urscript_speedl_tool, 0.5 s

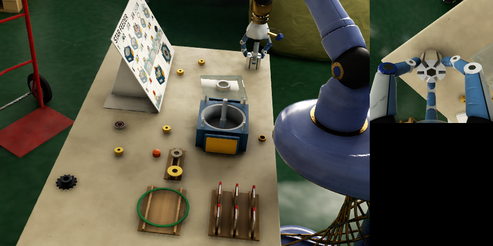R 306 935 1636, 0 100 0, -93 0 -37, 49, tips 0 -32 146, 28 16 146, -29 17 146. Base. Camera 980, 3 61 79, 100 -4 0

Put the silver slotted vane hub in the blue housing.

speedl(in_tool([0.071, 0.062, -0.073, 0.00, 0.00, 0.07]), a=5)
rq_move(193)
set_thumb([0.000, 0.000, 0.000])
set_index([0.000, 0.000, 0.000])
set_middle([0.000, 0.000, 0.000])
set_base([0.000, 0.000, 0.000])
